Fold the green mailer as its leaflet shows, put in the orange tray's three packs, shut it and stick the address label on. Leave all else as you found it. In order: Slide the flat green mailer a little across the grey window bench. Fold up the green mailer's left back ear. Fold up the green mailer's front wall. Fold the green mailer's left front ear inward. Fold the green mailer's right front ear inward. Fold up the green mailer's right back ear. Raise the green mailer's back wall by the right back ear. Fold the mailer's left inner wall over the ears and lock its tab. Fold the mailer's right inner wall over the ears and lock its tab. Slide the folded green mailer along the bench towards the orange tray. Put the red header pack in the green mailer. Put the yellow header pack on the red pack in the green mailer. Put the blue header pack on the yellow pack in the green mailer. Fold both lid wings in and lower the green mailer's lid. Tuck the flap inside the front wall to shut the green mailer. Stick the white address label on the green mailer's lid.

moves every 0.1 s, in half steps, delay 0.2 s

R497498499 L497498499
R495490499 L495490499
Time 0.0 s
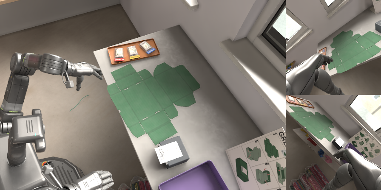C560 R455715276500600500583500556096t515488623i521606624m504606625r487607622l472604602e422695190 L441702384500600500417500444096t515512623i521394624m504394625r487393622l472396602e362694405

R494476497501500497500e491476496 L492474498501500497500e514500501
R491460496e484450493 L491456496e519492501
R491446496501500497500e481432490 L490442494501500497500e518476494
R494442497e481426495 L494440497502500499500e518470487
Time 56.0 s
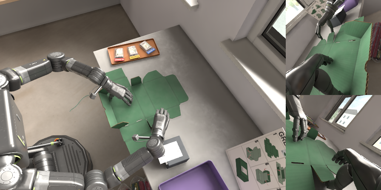C560 R524756361511585551520448583061t514508624i521584625m504584625r488585622l473587610e451738277 L472761391505600504406503535096t515512622i521394624m504397625r487393622l472396602e382731439

R485462530 Lm500497502
R483470535498502501500 Lm500497502
R482476541 Lm500496502
R479484544497500502500
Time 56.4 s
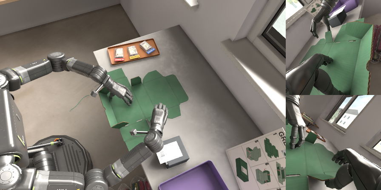C560 R522748366512586550519449584060t515510625i521584625m504584625r488585622l473587610e453735278 L472761392503600500406502535096t515512622i521394624m505395624r487393622l472396602e382731439

R480492546 L496536500500500507500m499495502
R480502546496500500500
R481512543496500500500t501501499 L495536499m499494501
R483520542494500501500
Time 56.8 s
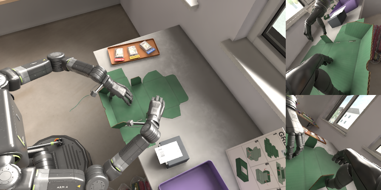C560 R518744374511587548520451585060t515509625i521584625m504584625r488585622l473587610e453734283 L472761392503600500406503535096t516512622i521394624m505396625r487393622l472396602e382731439

R485528539 Lt501496501m499493500
R490534534496500500500
R490540527495500503500 Lm499492500
R495534519 Lt501497501
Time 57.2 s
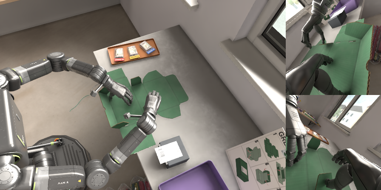C560 R514748383511589545520454586060t515509624i521584625m504584625r488585622l473587610e453734288 L471761392504600500406503535096t515511622i521394624m504396626r487393622l472396602e382732439

R497528511498500501500 Lm499492500
R500516504 Lm499491500
R502506499t500500501 Lm499491499
R506484487502500499500t500499501
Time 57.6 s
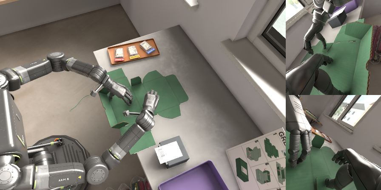C560 R512754387510590542521456588059t516510624i521584625m504584625r488585622l473587610e451735292 L471761392503600500406503535096t515511622i521394624m504395626r487393622l472396602e382732439

R513460471506500499500t500498501e510490469 Lt502496501m500493499
R521448453508502498500 Lt501496501m500494500
R522456443507500496500t500498500
R517472446498490489500t499500500 Lt501497501m499495500
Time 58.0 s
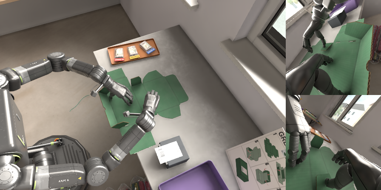C560 R513751385510590543520455587059t516510625i521584625m504584625r488585622l473587610e452734289 L471761392503600500406503535096t515511622i521394624m504392625r487393622l472396602e382731439

R507488457487480478500
R499494463476474467500 Lm499496500
R493496467471468462500
R489496469468466461500
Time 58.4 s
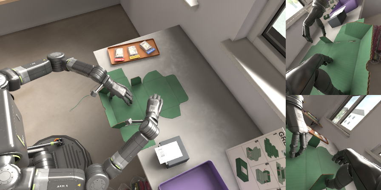C560 R517745374515589543511455589060t515509625i521584625m504584625r488585622l473587610e454732282 L471761392503600500406503535096t515511622i521394624m504392625r487393622l472396602e382731439

R488500472468466461500 Lm499496501
R494506474470468460500
R498514480472470463500 Lm500497501
R504524495481482476500
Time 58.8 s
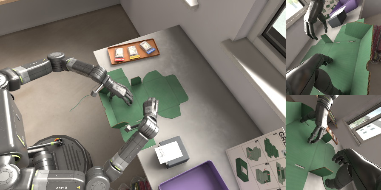C560 R515744367533590529479477595060t515509625i521584625m504584625r488585622l473587610e456727279 L471761392503600500406503535096t515511623i521394624m504392625r487393622l472396602e382731439

R510530506 Lt502497500
R509522508497498499500 Lm500498500
hold
R501500502 Lt502496501
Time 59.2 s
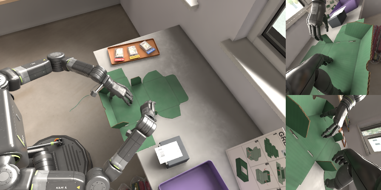C560 R516748365546586522463496593060t515509625i521584625m504584625r488585622l473587610e456727279 L471761392503600500406503535096t515511623i521394624m504392625r487393622l472396602e382731439

Lm499499501
hold
Lm499500502
hold
hold
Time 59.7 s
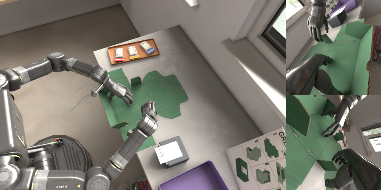C560 R517749365545586521463496593060t515509625i521584625m504584625r488585622l473587610e456726280 L472761392503600500406503535096t515512622i521394624m504392625r487393622l472396602e382731439

hold
hold
Lm500500501
hold
Lm500501501
hold
Lm500501502
hold
Lm499502502
hold
hold
hold
Lm500502502
hold
Lm500503502
hold
hold
hold
hold
Lm500504502
hold
hold
hold
hold
hold
hold
Lm499505502
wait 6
Lm500505502
hold
Lm500506502
hold
hold
Rt504501500i500497500m500504500r500504500l500503499 Lt501495501
Rt504517500i500489501m500517500r500514500l499513495
Rt502524500i502490501m500517500r499517498
Rt501528498i502483498m500517499r499517497
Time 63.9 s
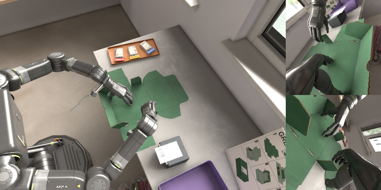C560 R517749365545587521463496593060t517510625i521583625m504586625r488587622l473589609e456726280 L472761391503600500406503535096t515512622i521394624m504393625r487393622l472396602e382732439

Rt502527496i501483497m500517497r498517496
Rt502520495i500484496m500517496r499516495
Ri499485495m500517495r499516494 Lm500507502
Rt501507498i498485494m500515495r499513494
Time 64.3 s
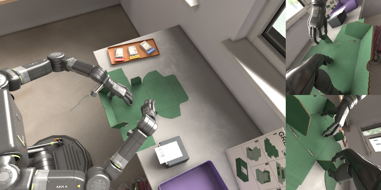C560 R517749365545587521463496593029t519542623i523563624m504610624r486610619l472600605e456726280 L472761391503600500406503535096t515512622i521394624m504393625r487393622l472396602e382732439

Rt502512495i498485494m500511496r499510496
Rt502514493m500508497r499507497
Rt501516493m500506498r499506498
Rt501517492m500505498r500505497
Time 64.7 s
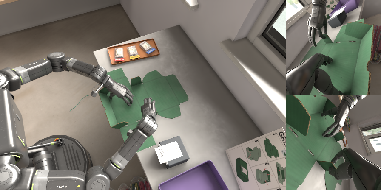C560 R517749365545587521463496593033t520545622i522558623m504628618r485626612l472600605e456726280 L472761391503600500406503535096t515513622i521394624m504393625r487393622l472396602e382732439

Rt501518492i498487494m500505499r500505497
Rt501518491m500505498
hold
R500498500
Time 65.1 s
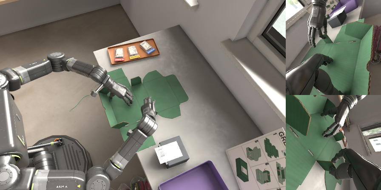C560 R517749365545587521463496593035t519547622i522559623m504635616r485632609l472600605e456726280 L472761391503600500406503535096t515513622i521394624m504393625r487393622l472396602e382732439

Lm500507502
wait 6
Lm500508503
hold
hold
hold
hold
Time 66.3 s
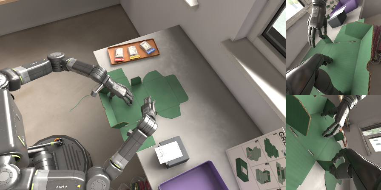C560 R517749365545587521463496593036t519547622i522560623m504637615r484633608l472600605e456726280 L472761391503600500406503535096t515513622i521394624m504393625r487393622l472396602e382732439

hold
R499498498 Lm500508502
R493494495502498503500
R483488491502498508500
R475486489499496510500
R467488487494496510500
R461490485493496511500
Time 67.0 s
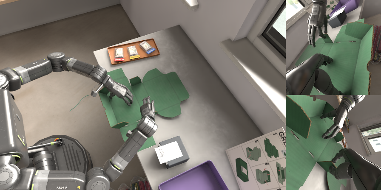C560 R515748364542588523462494592036t519548622i522560623m504637615r484633608l472600605e456727279 L472761391503600500406503535096t515513622i521394624m504394625r487393622l472396602e382732439

R460492486493496511500e502494483
R460498486490498510500e503494485
R461504488487500510500e502496487 Lm497507503
R459510489481502507500
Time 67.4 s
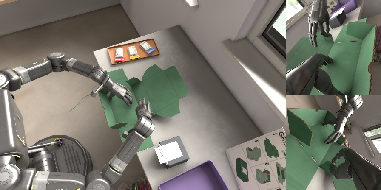C560 R508747361536591519461496592036t518548622i522560623m504637615r484633608l472600605e456726276 L472761391503600499407503536096t514513622i521394624m506394625r487393622l472396602e382732439

R461516493473504502500 Lm496507503
R466520494468506498500
R470522496468508498500 Lt503494501
R474522499469508495500 Lm496506502
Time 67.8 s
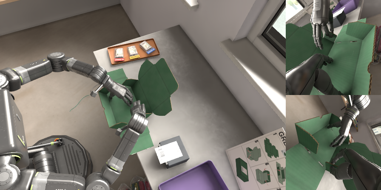C560 R500749359534594505463508593036t517548621i522561623m504637615r484633608l472600605e456725274 L472761391504600499407504536096t514513622i521394624m506394625r487393622l472396602e382732439

R477524500467508496500
R481524499469508495500 Lm495507502
R484526500472506495500
R489526502480504498500 L496536505m495507502
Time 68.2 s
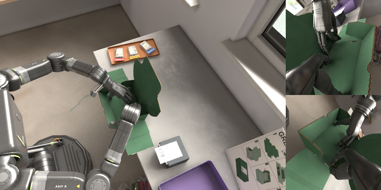C560 R496752357537591483470529591037t518547622i522560623m504637615r484633608l472600605e457722278 L471761391503600499407503536096t514513622i521394624m505394625r487393622l472396602e382732439

R495524503 Lt504495502
R497524502
R498530501t502506498m500504499
R500530500t503510495m501503499
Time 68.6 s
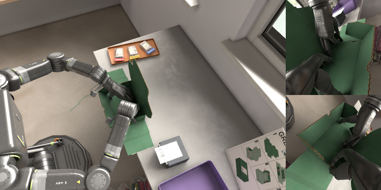C560 R494755358539588474473538588037t519546622i522560623m504637615r484633608l472600605e457721282 L471761391504600499407504537096t514513622i521394624m504394625r487393622l472396602e382732439

Rt503512494 Lt505495501m496506502
R499528503t504514494m502507496
Rt504517492m503508494
Rt504520491m504509493
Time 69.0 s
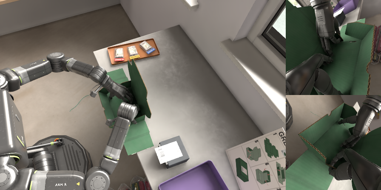C560 R494756357538589477473535590038t519544623i522557622m503637616r484633608l472600605e457723280 L471761391504600500407503537096t513513622i521394624m503394625r487393622l472396602e382732439

Lt506495501
hold
Lm497507502
Lm497507502
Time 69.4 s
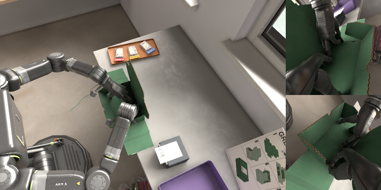C560 R494757358538589476473536589042t521544623i522557622m502646609r484633608l472600605e457723281 L471761391503600499407503537096t513512622i521394624m504393625r487393622l472396602e382732439

hold
Rt499510495
Rt498512494m504498502
Rt497514494m503497503
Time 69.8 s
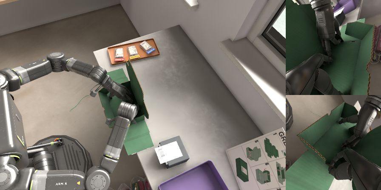C560 R494757358538589475473536589043t521544623i522558622m503648607r484633608l472600605e457723281 L471761391503600499407503537096t514512622i521394624m504393625r487393622l472396602e382732439

Rt498519491
Rt499522490m503496504
Rt500525488
hold
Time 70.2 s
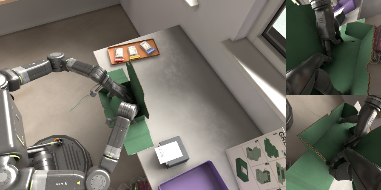C560 R494757358538589475473536589044t519543623i521556622m503648607r484633608l472600605e457723281 L471761391503600499407503537096t514512622i521394624m504393625r487393622l472396602e382732439

hold
Lm496508502
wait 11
Lm497509502
hold
hold
hold
hold
hold
hold
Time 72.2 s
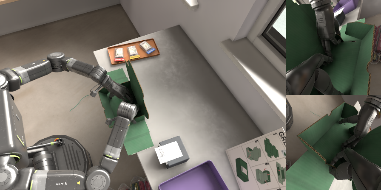C560 R493757358538589475473536589043t519545623i522558622m503648607r484633608l472600605e457723281 L471761391503600499407503537096t514512622i521394624m504394625r487393622l472396602e382732439

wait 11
Lm496510503
hold
hold
hold
hold
hold
hold
Lm496509502
hold
hold
hold
hold
hold
hold
hold
Lm497509501
hold
hold
hold
hold
Lm497509503
hold
L494534506m497510503
R504518500491496501500 L492532502501492506500
R504518500490492499500 L488530500501488506500
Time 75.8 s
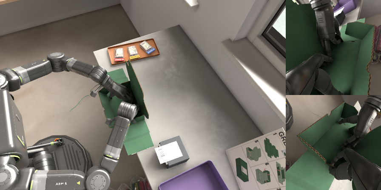C560 R493757358538589475473536589043t519545623i522558622m503648607r484633608l472600605e457723281 L471761391503600500407503537096t514512622i521394624m504393625r487393622l472396602e383732439

R503518501492492498500 L487526498500488507500
R502518499492492498500 L487524498500488507500
R503518498493492500500 L486522496500488507500
R503518498491492501500 L487520498
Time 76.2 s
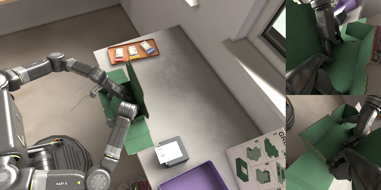C560 R494757358539589476470536588042t520545623i522558622m501647608r484633608l472600605e457723281 L470761390503600500406503533096t512510622i521394624m503393625r487393622l472396602e382732439

Rt501509495m505496503 L490520499500494504500m500512502
Rt501512493m505496504
Rt500513493 Lm501511502
Rt499517492m505496504
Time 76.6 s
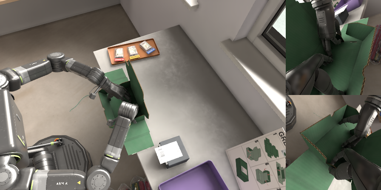C560 R494757358539589478467536587042t520545623i522558622m499647608r484633608l472600605e457723281 L469761390503600500404503529096t515508622i521394624m501393626r487393622l472396602e382732439

Rt499522490i499489496 Lm502510502
Rt498522490
hold
Lm502511501
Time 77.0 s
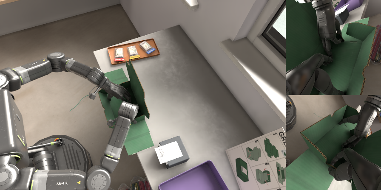C560 R494757358539589478466536587043t520543622i522557622m499646609r484633608l472600605e457723281 L469761390503600500404503528096t515508622i521394624m502394626r487393622l472396602e382732439

hold
hold
Lm502509501
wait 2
Lm502507502
hold
Lm501504502
hold
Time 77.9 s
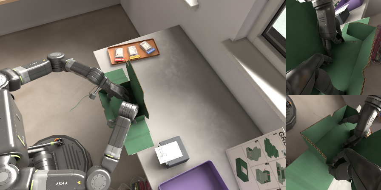C560 R494757358539589478467536587043t520544623i522557622m499646609r484633608l472600605e457723281 L469761390503600500404503527096t515508623i521394624m504398625r487393622l472396602e382732439

Lm501502501
hold
Lm500501501
Lm500500501
Lm500499501
hold
Lm500498501
L496522498m500497500
hold
Lm500496500
Lm500495500
hold
Lm500494500
hold
Lm500493500
Lm500492500
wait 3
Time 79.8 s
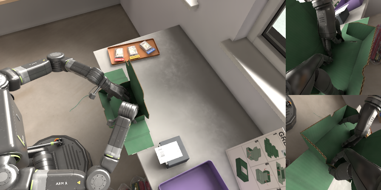C560 R494757358540589478467536587043t520544623i522558622m499646609r484633608l472600605e457723281 L469761390502600500404502528096t515507623i521394624m504394626r487393622l472396602e382732439

Lm499496499
Lm499498499
hold
hold
Lm500500501
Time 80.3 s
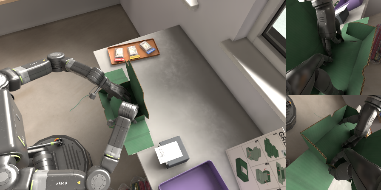C560 R494757358539589478467536587043t520544623i522558622m499646609r484633608l472600605e457723281 L469761390502600500404501528096t515507623i521394624m504390625r487393622l472396602e382732439

Lm500501501
Lm500502501
hold
Lm500503501
hold
Lm500504502
hold
Lm500505502
hold
Lm500505501
Lm500506501
hold
Lm500507501
hold
hold
Lm500508502
hold
hold
Lm500509502
hold
hold
Lm500510502
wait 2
Lm500511502
hold
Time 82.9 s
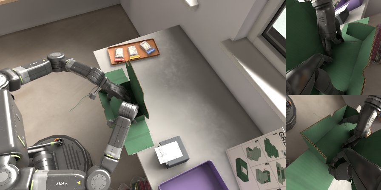C560 R494757358539589478466536587043t520544623i522558622m499646609r484633608l472600605e457723281 L469761390502600500404502528096t515509622i521394624m504392625r487393622l472396602e382732439

Lm501511502
Lm501512502
R502516496493500500500 L493518500500500504500
R501512497497500499500 L494512497500504504500
R501506497501500502500 L494504494500508504500
R502500499504500502500t501520490m503496503 L494498494500508504500m501511502
R502496499505500501500m500498502 L493492492500508504500
Rm500497502 L491494492t498503501m501506501
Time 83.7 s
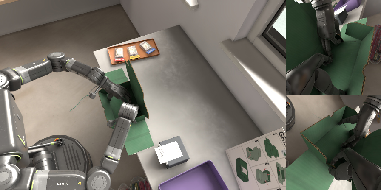C560 R494757358538590480467533588041t520545623i522558622m503644611r484633608l472600605e457723280 L469761390502600500405502531096t518507623i521394624m504396626r487393622l472396602e382732439

Rt500520490 L489496488t497503501m500502500
L487498489t497503500m500493499
L485500490t498504499m499491499
L487500489m500492499
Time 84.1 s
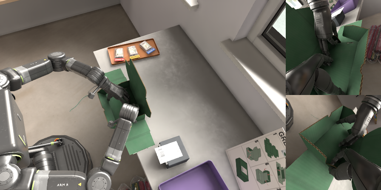C560 R494756359538591482466531589039t519545622i522558622m503640614r484633608l472600605e457724279 L468760388500600500406500534096t516510624i521394624m504403627r487393622l472396602e382731440

R499506498 L488500491t500504499m500496499
R498514501
R498520501 Lt501503499
R498524504497500499500
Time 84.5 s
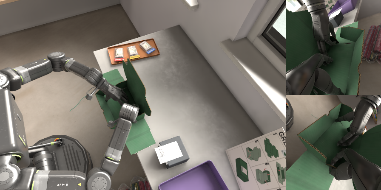C560 R494756359538591482466531589039t519545622i522558622m503640614r484633608l472600605e457723279 L465760386500600500406500534096t514512623i521394624m504394626r487393622l472396602e382732440

R499526503t503520490m500499500
R498526501m501498502 Lt502501500
R500526500m502496503
Rt504520490m502496503 Lt503500500
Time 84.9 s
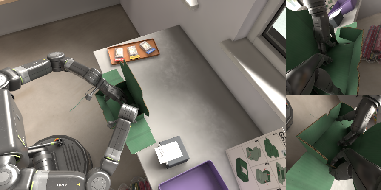C560 R494757359538591483467531589039t519544623i522557622m503640613r484633608l472600605e457724279 L465759386500600500406500534096t514513622i521394624m504394625r487393622l472396602e382732440

hold
Rm501496503
Lt503499501
L499486498
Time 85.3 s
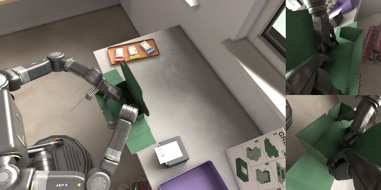C560 R494757359538591484466530589039t520544623i522556622m503639614r484633608l472600605e457725279 L465760386500600500406500534096t514514622i521394624m504394625r487393622l472396602e382732440

L499464498t503498501
L500442500499506498500
L498432501498512497500t499499500
L489426497495522491500
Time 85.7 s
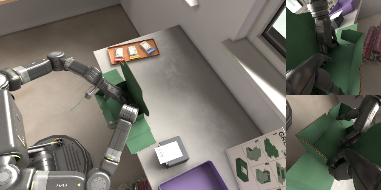C560 R494757359538591485466529589039t520544623i522556621m503639614r484633608l472600605e457725279 L465755386500600500406500534096t517512623i521394624m504394625r487393622l472396602e382730440

L479422491491534484500
L463434484483540475500t499501500e462498529
L445458477475538468500
L432478470469532463500
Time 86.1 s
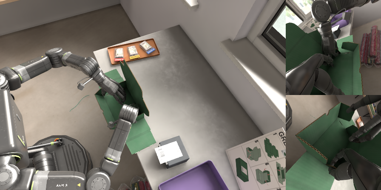C560 R494757359538591485466529589039t520544623i522556621m503639614r484633608l472600605e457725279 L462740384508600495415510552096t516512623i521394624m504394625r487393622l472396602e382726442

L425486467465530460500
L437508472469526467500
L459534482477520476500
L485550490487512486500
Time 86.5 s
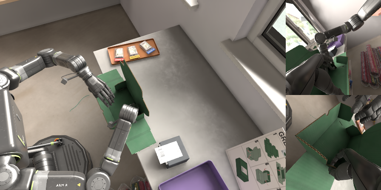C560 R494757360538591485466529589038t520544623i522556622m503638615r484633608l472600605e457725279 L449735377530590469436543564096t515512623i521394624m504394625r487393622l472396602e366734448

L504548500494504494500
L518528508
L526500513
L530482515
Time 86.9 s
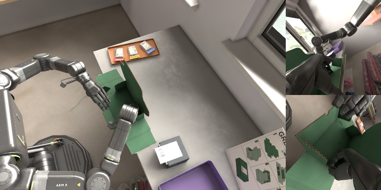C560 R494757360538591485466529590038t520544623i522556622m503638615r484633608l472600605e457725279 L447743376535585460445553564096t515512623i521394624m504394625r487393622l472396602e356743448

L532480516
L532484516
L532488516
L506488522
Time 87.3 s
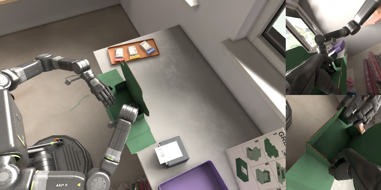C560 R494757360538591485466529590038t520544623i522556622m503638615r484633608l472600605e457725279 L453741379535585460445553564096t516513623i521394624m504394625r487393622l472396602e360742447

L469482527t498499500
L440486537500496500500
L429496546499494498500
L427514558497486495500
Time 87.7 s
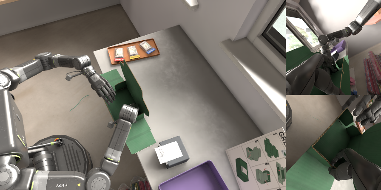C560 R494757360538591485466529590038t520544623i522556622m503638615r484633608l472600605e457725279 L451737384535585460445553564096t515512623i521394624m504394625r487393622l472396602e360741448

L426534568494480494500t500501500e362480525
L426546575494476494500
L430546575493476492500
L439540563496478493500e383444501
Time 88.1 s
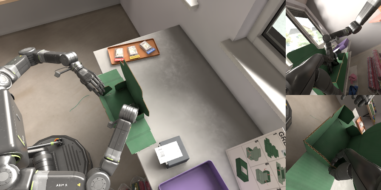C560 R494757360538591485466529590038t520544623i522556622m503638615r484633608l472600605e457725279 L436742397543582462439557555096t515512623i521394624m504394625r487393622l472396602e336738454

L451534551497482495500e413448497
L461528544498486497500
L463530540496486498500
L461532541495486496500
